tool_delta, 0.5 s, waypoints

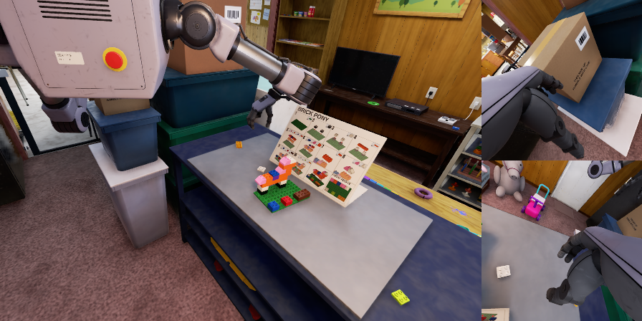R 114 443 1011, 1 100 0, -96 1 -28, 58, tips 14 10 124, 24 83 125, 5 83 125, -11 40 66, -27 38 59. L -653 289 1047, 0 100 0, 12 0 -99, 96, tips 15 12 123, 26 -105 124, 5 -106 125, -16 -106 122, -40 -102 103. Base. Camera 642, 3 53 84, 100 -5 0

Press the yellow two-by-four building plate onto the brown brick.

R502500501500500499501t500500500i500500500m500500500r500500499l500500500 L501501501500500500500 B518498521
